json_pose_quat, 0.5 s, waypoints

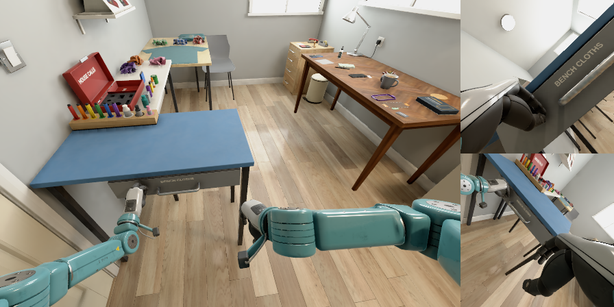R 377 -101 893, 0 -1 -100, 98 18 0, 44, tips 14 17 124, 21 76 125, 4 77 125. L 651 259 774, 82 0 -57, -57 0 -82, 0, tips 14 -41 123, 22 -51 125, 4 -50 124. Base. Head -8 42. Camera 143 -12 1391, 73 -10 -67, -14 -99 0
{"right": {"position": [0.377, -0.101, 0.893], "rotation": [0.003, 0.641, 0.768, -0.003], "gripper": 0.044, "thumb": [0.014, 0.017, 0.124], "index": [0.021, 0.076, 0.125], "middle": [0.004, 0.077, 0.125]}, "left": {"position": [0.651, 0.259, 0.774], "rotation": [0.326, -0.627, 0.627, -0.328], "gripper": 0.000, "thumb": [0.014, -0.041, 0.123], "index": [0.022, -0.051, 0.125], "middle": [0.004, -0.050, 0.124]}, "base": [0.000, 0.000, 0.000], "head": [-0.140, 0.735]}

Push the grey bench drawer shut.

{"right": {"thumb": [0.015, 0.017, 0.124]}, "left": {"position": [0.658, 0.259, 0.774], "thumb": [0.015, -0.044, 0.122], "index": [0.021, -0.049, 0.125], "middle": [0.004, -0.051, 0.124]}, "head": [-0.143, 0.734]}
